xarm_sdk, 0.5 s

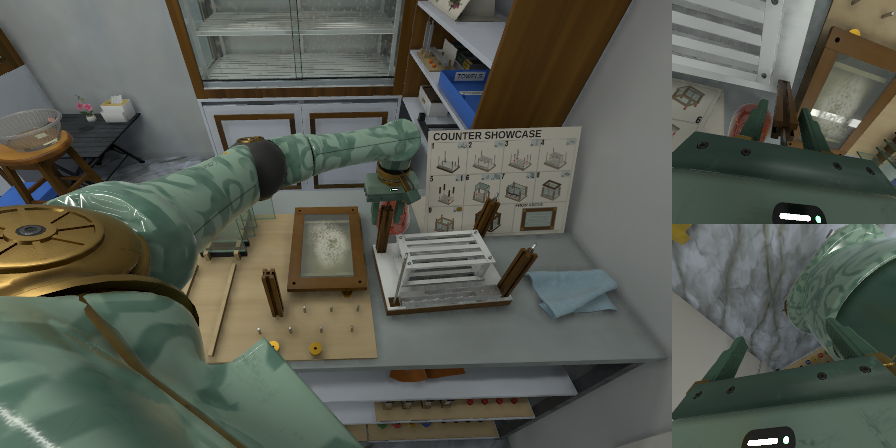R -9 -254 641, 1 0 -100, -32 95 -1, 110. L 555 338 1006, -1 0 -100, -75 66 1, 44. Base. Camera 86 56 1517, 51 49 -71, 69 -72 0
right.set_servo_cartesian([-8.9, -253.9, 640.8, -179.7, 0.6, -161.2])
right.set_gripper_position(850)
left.set_servo_cartesian([554.8, 338.3, 1006.2, 179.7, -0.4, -131.0])
left.set_gripper_position(337)
base.move(0.0, 0.0, 0.0)

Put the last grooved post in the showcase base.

right.set_servo_cartesian([-8.8, -253.8, 641.0, -179.6, 0.6, -161.2])
left.set_servo_cartesian([555.7, 337.5, 1045.5, 179.6, -0.4, -131.0])
